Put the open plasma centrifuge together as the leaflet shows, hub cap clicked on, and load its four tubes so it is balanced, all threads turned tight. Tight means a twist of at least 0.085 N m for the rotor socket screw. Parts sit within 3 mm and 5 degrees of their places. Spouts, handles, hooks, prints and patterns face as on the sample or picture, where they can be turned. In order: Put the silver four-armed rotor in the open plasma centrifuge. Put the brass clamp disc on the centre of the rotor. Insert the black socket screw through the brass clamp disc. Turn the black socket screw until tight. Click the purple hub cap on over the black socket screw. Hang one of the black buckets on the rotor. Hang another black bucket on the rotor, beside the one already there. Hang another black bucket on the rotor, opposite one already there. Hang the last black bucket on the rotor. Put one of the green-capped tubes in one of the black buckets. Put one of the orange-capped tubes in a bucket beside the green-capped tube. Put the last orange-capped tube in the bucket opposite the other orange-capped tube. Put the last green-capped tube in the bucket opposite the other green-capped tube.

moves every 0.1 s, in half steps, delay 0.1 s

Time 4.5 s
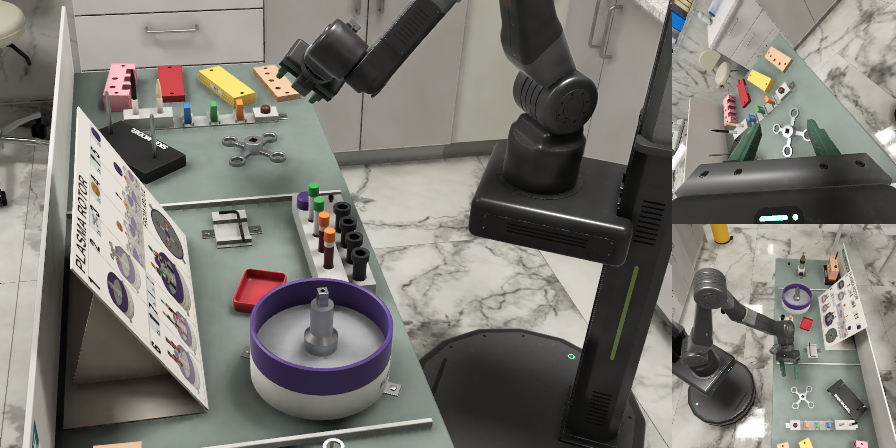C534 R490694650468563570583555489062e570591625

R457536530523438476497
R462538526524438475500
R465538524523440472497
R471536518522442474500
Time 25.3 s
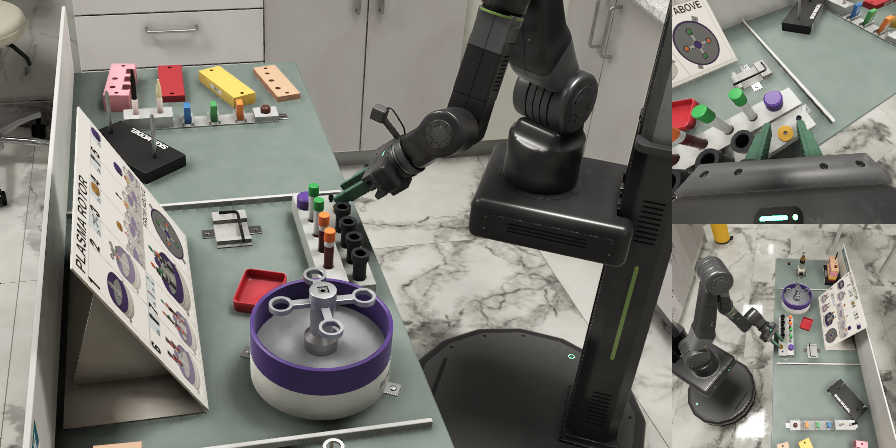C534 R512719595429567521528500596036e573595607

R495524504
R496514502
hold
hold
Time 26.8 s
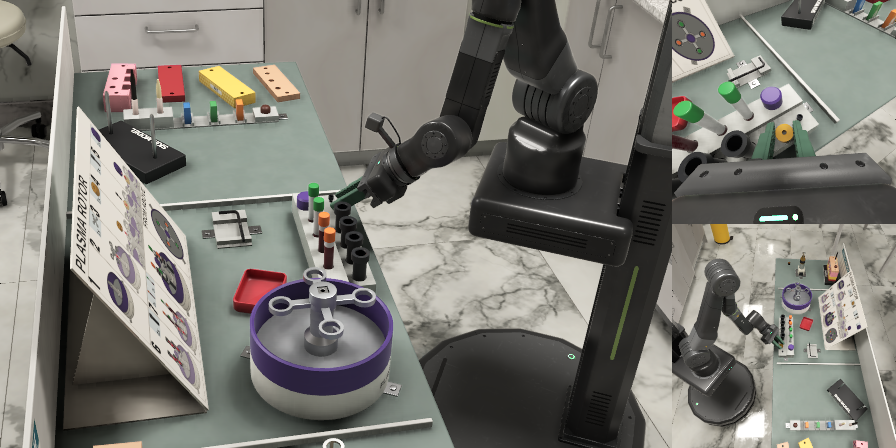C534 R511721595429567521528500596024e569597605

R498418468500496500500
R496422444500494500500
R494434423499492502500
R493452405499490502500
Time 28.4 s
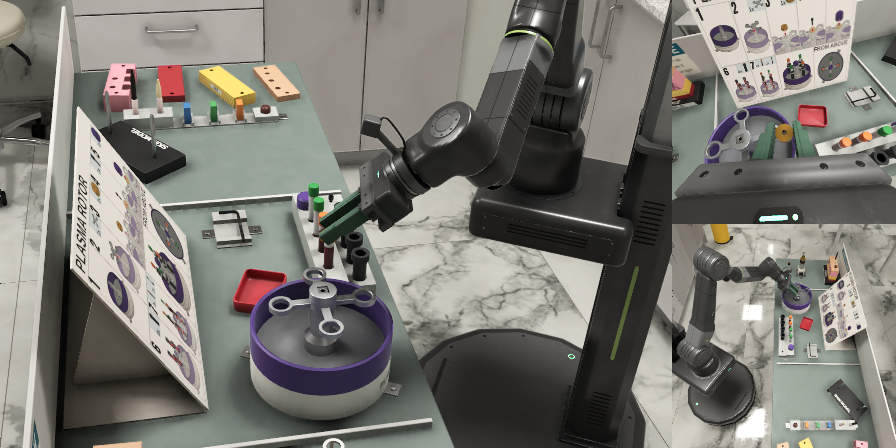C534 R504686517426567499498500600024e587600588

R492488414499490502500
R495512437499492502500
R498532464
R499534486
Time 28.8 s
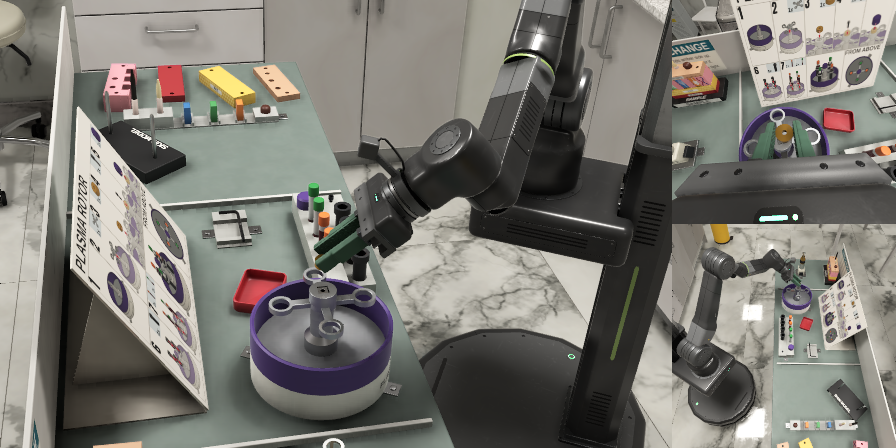C534 R503687500426567494491500600024e585608576

R499526497498498499500
R501512503
R500504504
hold
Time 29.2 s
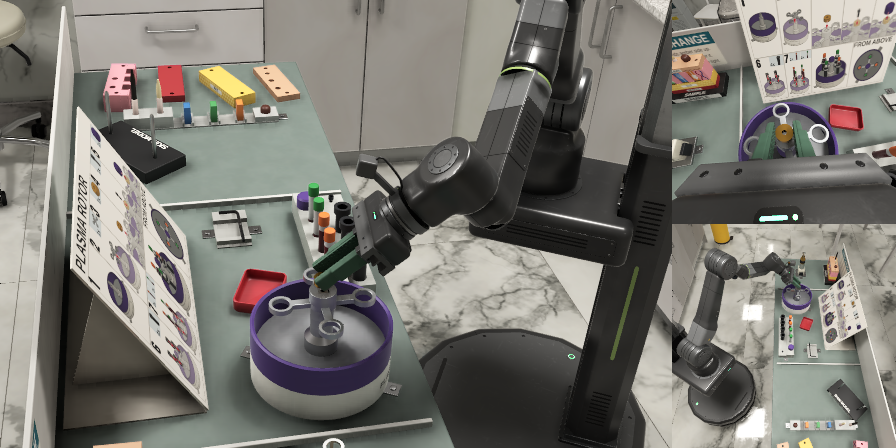C534 R503691500426567493490500600024e584609575

hold
R499504502
R499510502502500501500
R501514503
R501512503
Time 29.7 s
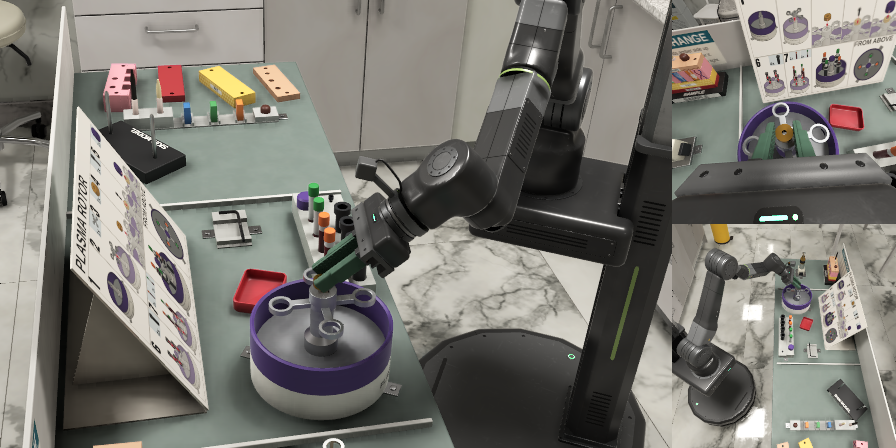C534 R503692500426567493491500600024e584610575

R501506503
hold
hold
R501498503500500500510
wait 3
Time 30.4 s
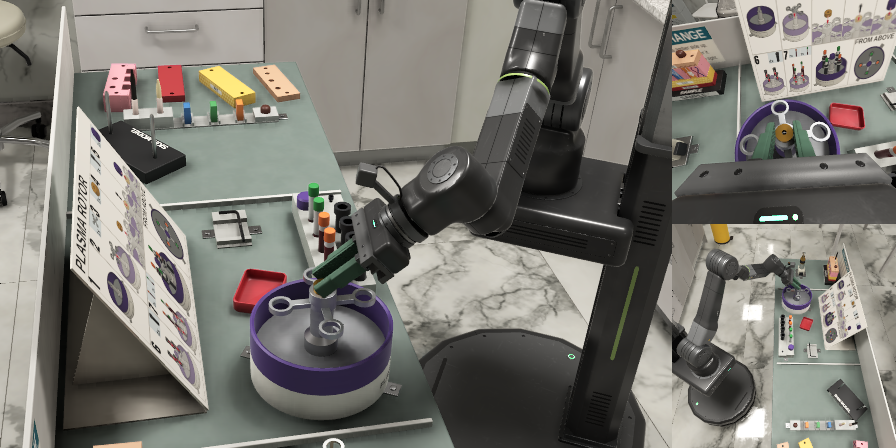C534 R503694500426567494491499600024e584611574

hold
hold
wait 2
R506478501
R513454505
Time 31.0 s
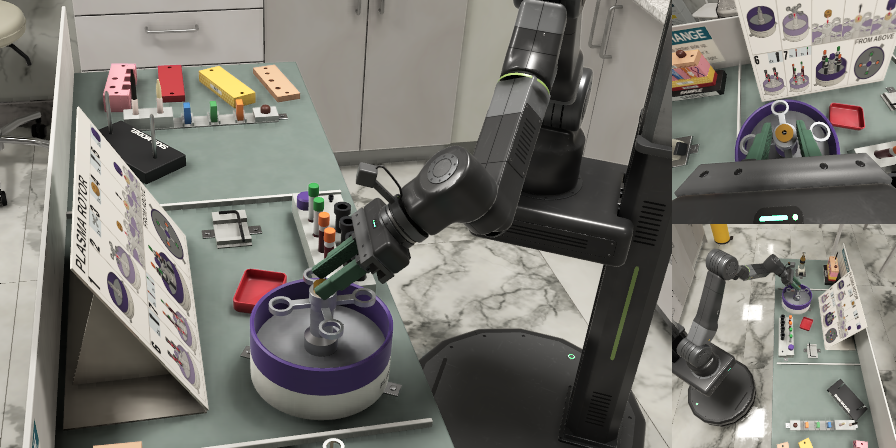C534 R503694500426567494491499600034e584610575

R522432522500500496500
R525428540501500491497
R520450569500500484500
R513484593501500478500
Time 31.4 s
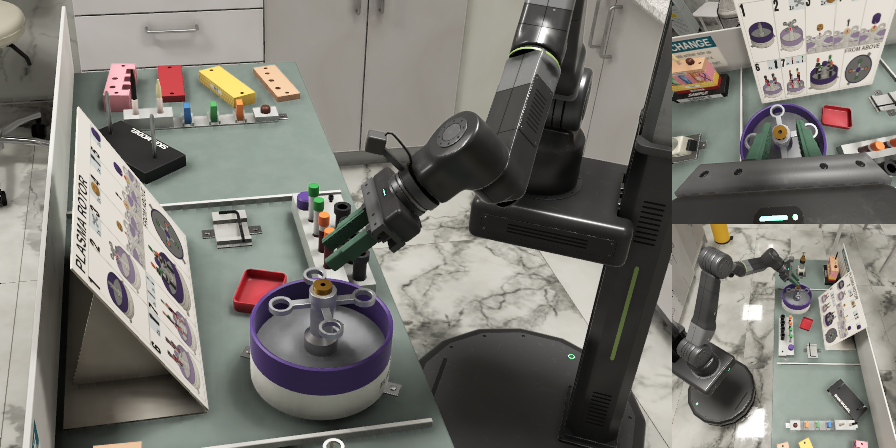C534 R508681505429570493490500600034e589601585

R503512606502502476500
R499526608502502476497
R499534608503500474500
R500534611503500474500
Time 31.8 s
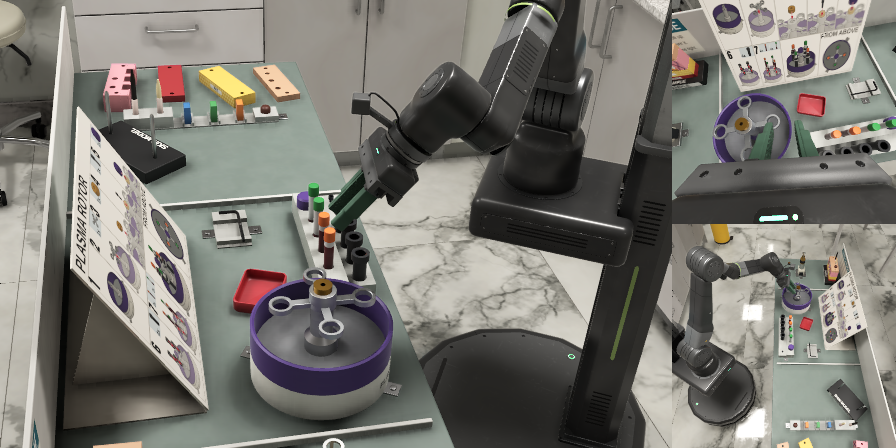C534 R508683524440580494491500600030e589595596

R499534608503500474500
R499534608503500474497
R499534608503500474500
R501532609502500476500
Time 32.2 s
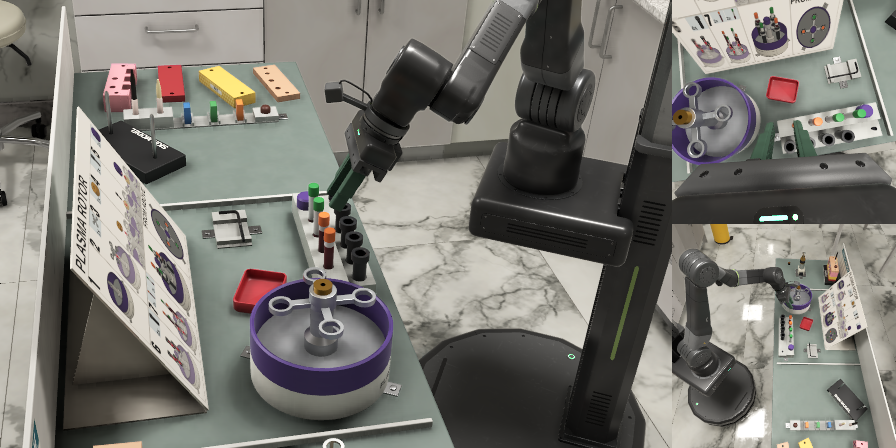C534 R508691550459591496490500600027e587590609

R501532609503500474500
R501532609503500474500
R499532608503500474500
R499532608502500476496
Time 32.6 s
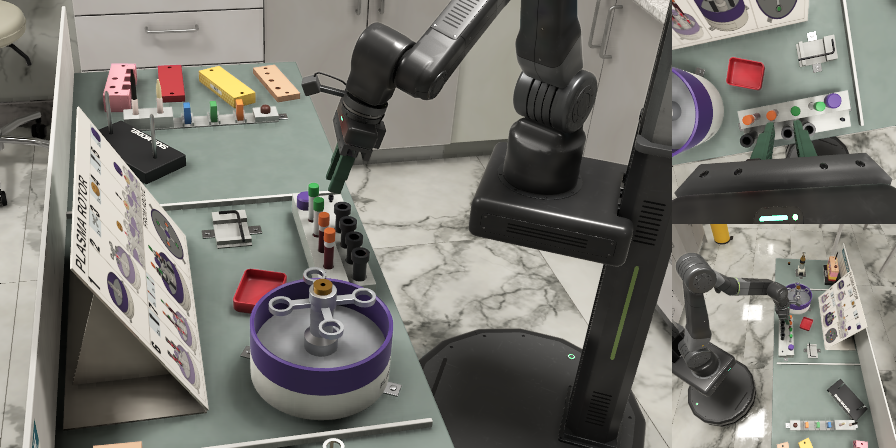C534 R508699573476597498490500599027e584588617

R500530607502502476500
R501530600502500476500
R502536584503500479500
R501544566504500486500
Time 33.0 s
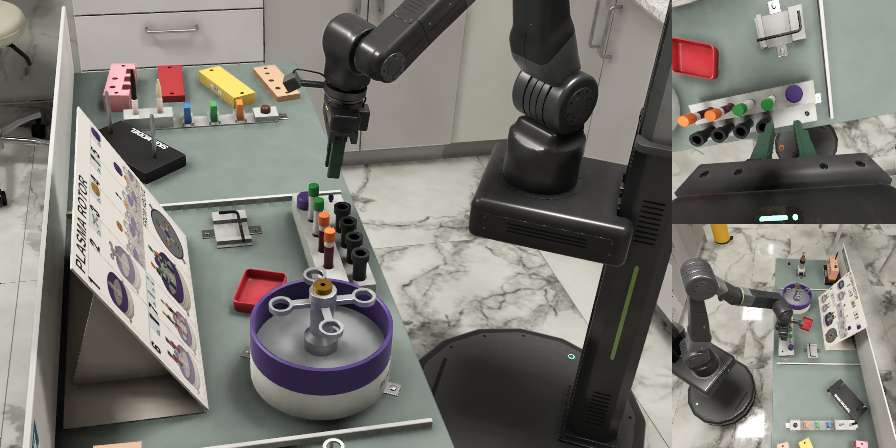C534 R508705595494600499490501599023e578589621

R502548540502500492500
R501546522500500496500
R502538508
R502526504
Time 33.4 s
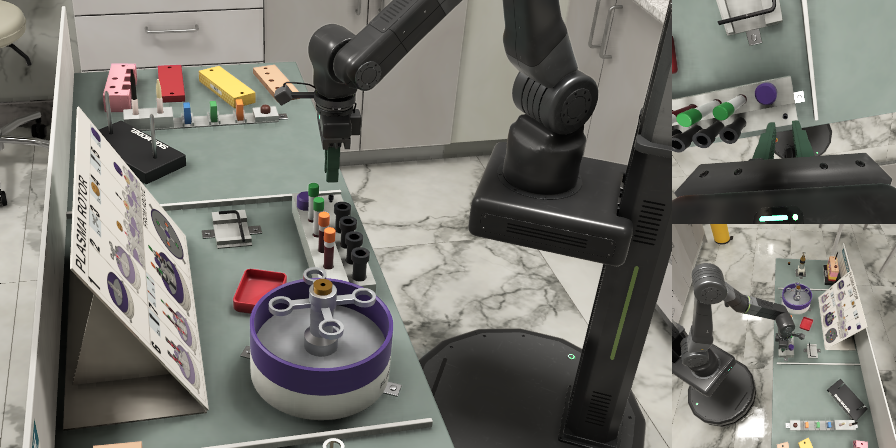C534 R508714602500600500490500599023e572591620

R502512501
hold
R502498501
hold
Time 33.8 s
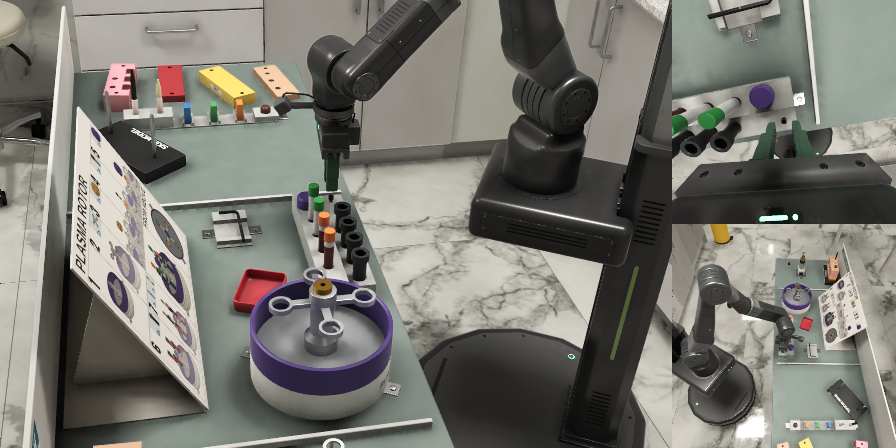C534 R508718602500600500490500600023e570592619

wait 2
R502508501
R502516501
R503522502
R503522502
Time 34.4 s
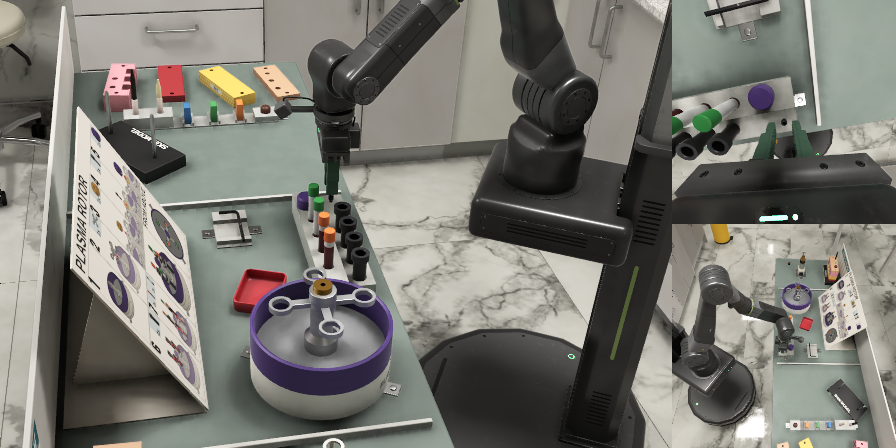C534 R508720602500600500490500600023e569593618

R502520501
R502516501
R502510501
hold
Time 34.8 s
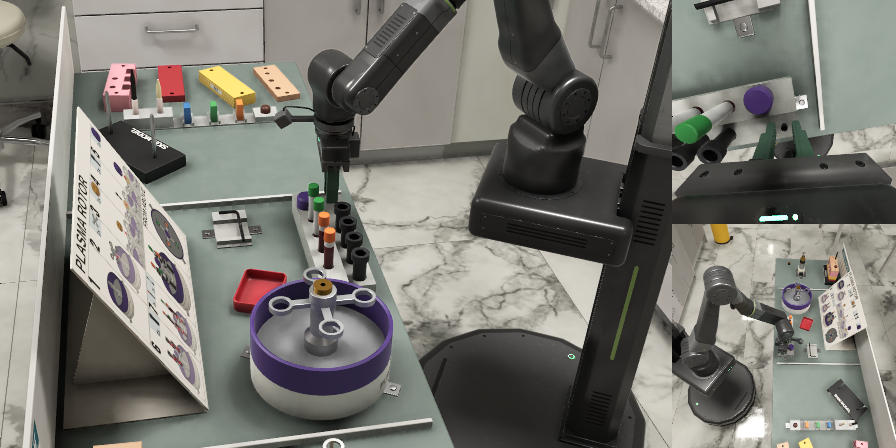C534 R508725602500600500490500600023e566595617

hold
R502498501500500500477
hold
hold
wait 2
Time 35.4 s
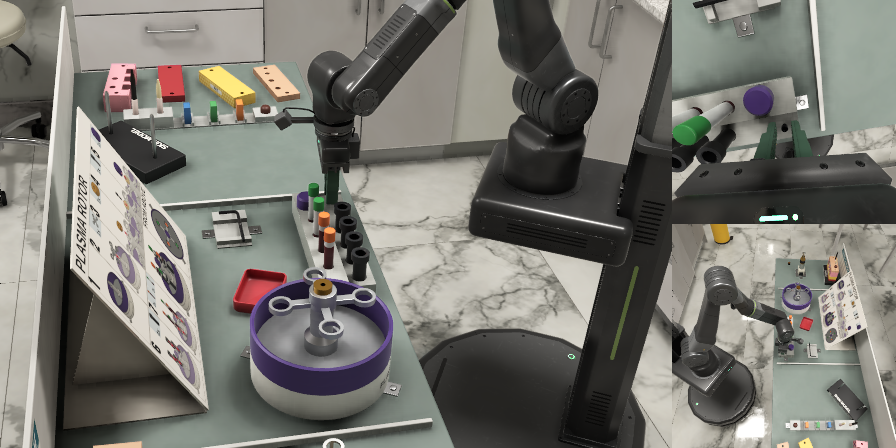C534 R508725602500600500490500600010e566595617

hold
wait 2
R502476504
R502450501
R501426494502498501500
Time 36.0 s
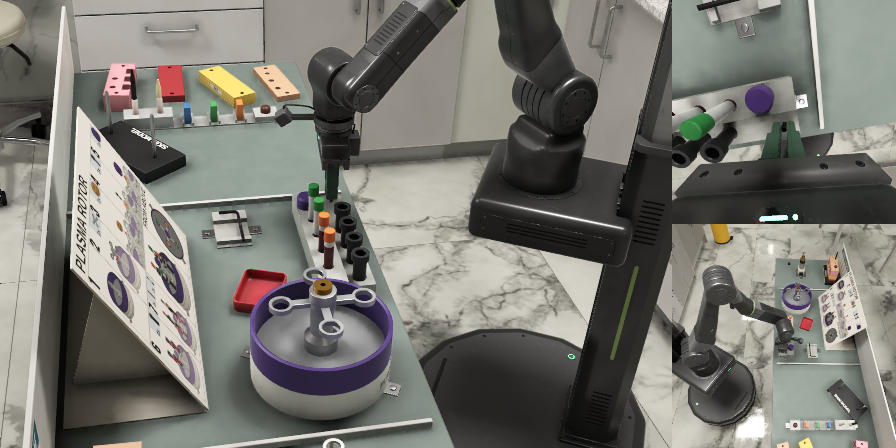C534 R508720602500600500490500600008e569593618

R500414484502496501500
R499414462500492500500
R499422442498488499500
R499440418500484500500
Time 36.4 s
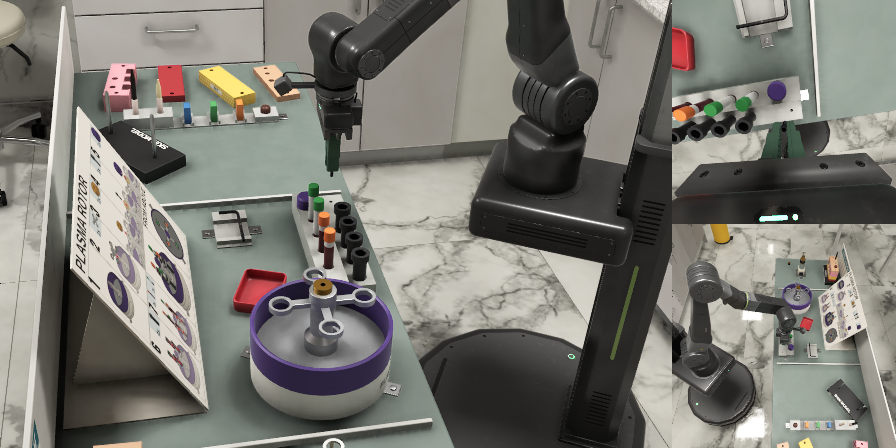C534 R508705596500600500486500599008e576589621

R498454404500482500500
R498466397500480500500
R499472395498480499500
R497474394498478499500
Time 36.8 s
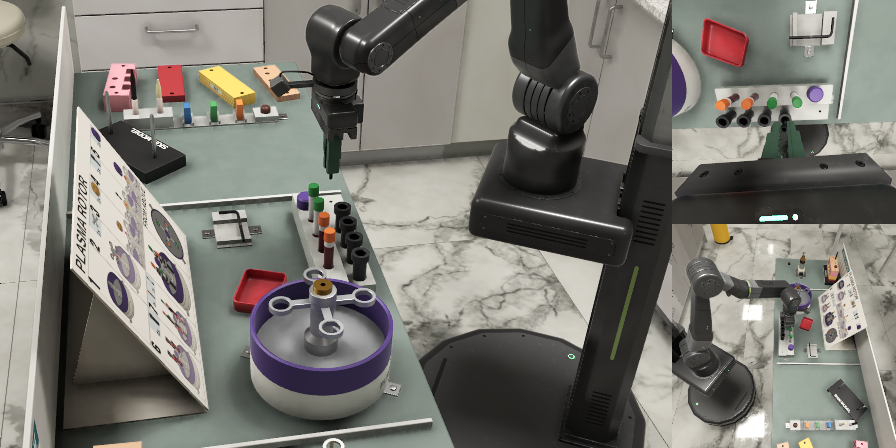C534 R507695573500600501471499596008e578591613

R497472394498478499500
R497472394500480500500
R497472394500480500500
R498472392497478501500
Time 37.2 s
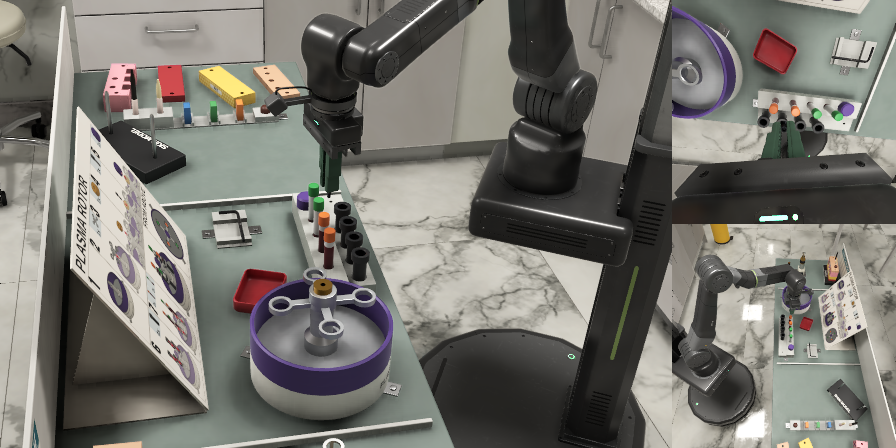C534 R507689553500600501458499591008e576595605

R498472392497478501500
R497474394500480500500
R497474394500480500500
R497472394498478499500
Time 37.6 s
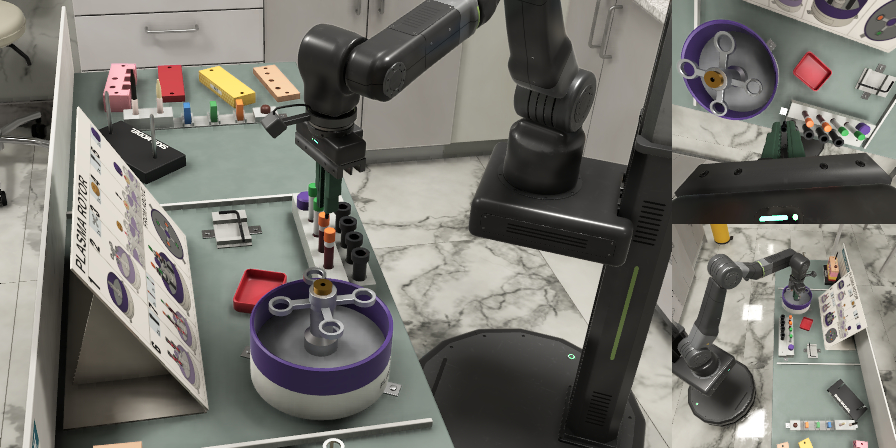C534 R506684529500600501444499583008e573602592

R498472397497478501500
R498480404499480502500
R499490414500484500500
R500512437498488499500
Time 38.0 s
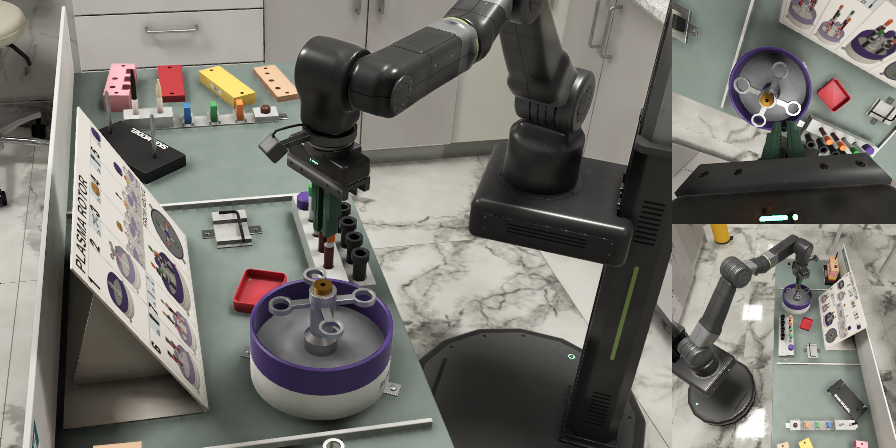C534 R505679505500600501431499573008e568618574

R497530461498492499500
R498532483
R501526494
R502514501
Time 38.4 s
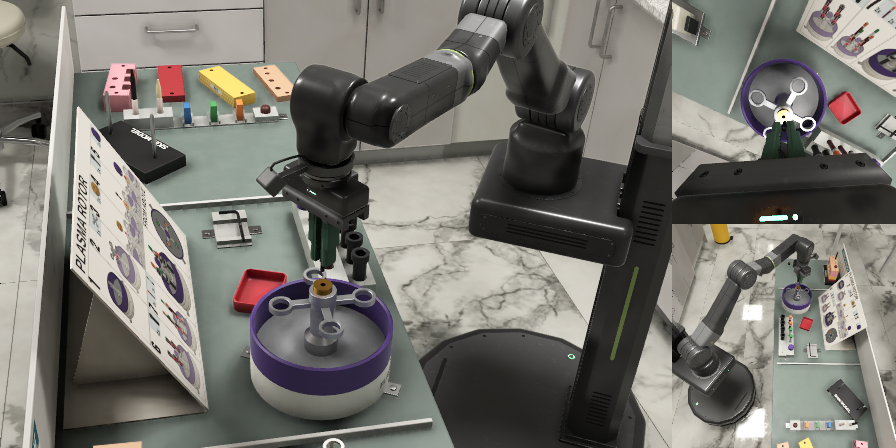C534 R505685500500600500429500570008e566624569

hold
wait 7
R502500501
R503504502
R503510502
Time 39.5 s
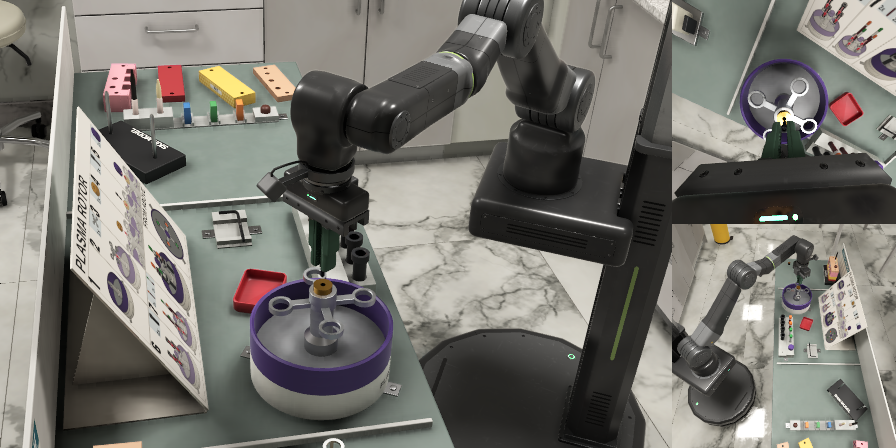C534 R505686500500600500429500570008e566624569

R502510501
R502510501
R501510503
R501508503
